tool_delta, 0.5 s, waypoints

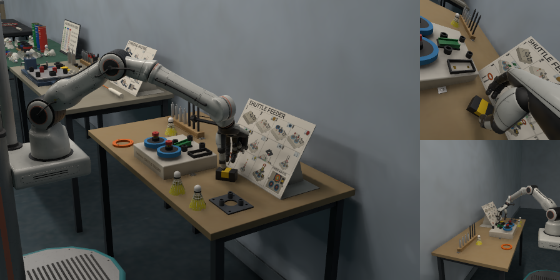R 67 798 1926, 0 100 0, 34 0 94, 57, tips 22 27 177, 34 106 178, 9 106 178, -14 57 94, -30 56 85. Base. Camera 875, 0 35 94, 100 0 0

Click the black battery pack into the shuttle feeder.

R503503531500500499499t500502500i500500500m500499500r500500500l500500500 B500500500
